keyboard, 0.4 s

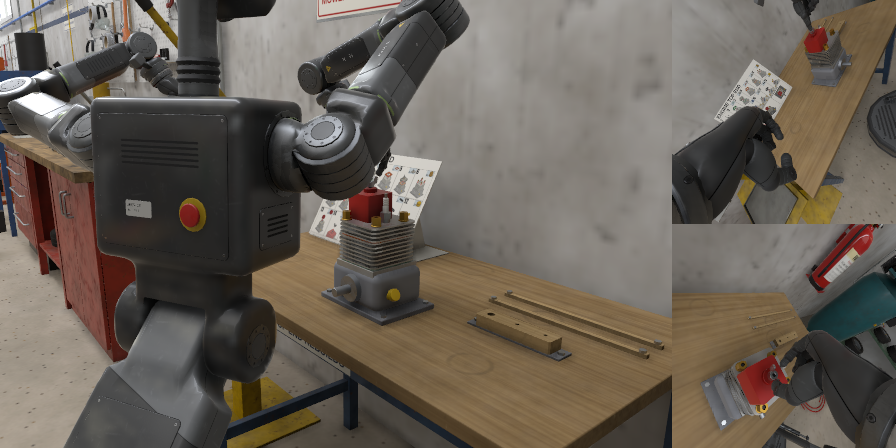R 70 180 1187, 0 100 0, 94 0 -35, 14, tips 15 26 124, 15 67 125, 6 43 73, -10 40 64, -22 40 57. L -363 120 1397, -1 100 0, -100 -1 -7, 12, tips 17 -28 106, 17 -67 108, 6 -43 74, -10 -40 66, -21 -39 59. Base. Camera 1233, 0 24 97, 100 1 0

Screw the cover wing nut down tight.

R> d1 r1 s1 q48 x1 middle 0 1 1 ring 0 0 2 little 0 0 2
